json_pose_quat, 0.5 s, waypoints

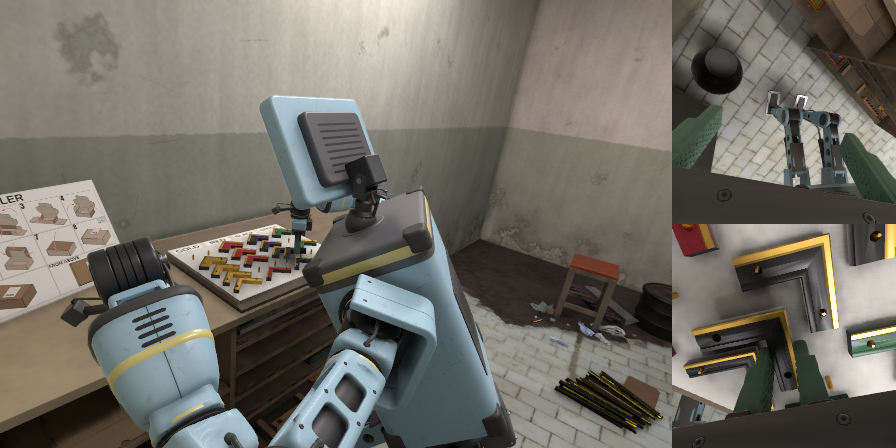R 380 -428 919, 0 0 -100, 26 -97 0, 20. L 371 382 1043, 1 -26 -97, 0 -97 26, 110. Base. Camera 64 816 1486, 14 -93 -34, -98 -19 11
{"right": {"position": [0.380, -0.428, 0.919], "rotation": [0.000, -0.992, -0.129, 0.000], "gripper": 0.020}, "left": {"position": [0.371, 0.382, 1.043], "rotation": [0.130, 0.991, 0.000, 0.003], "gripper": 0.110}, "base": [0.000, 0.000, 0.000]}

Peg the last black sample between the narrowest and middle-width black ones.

{"right": {"position": [0.380, -0.428, 0.896], "rotation": [-0.005, -0.992, -0.128, 0.001], "gripper": 0.035}}
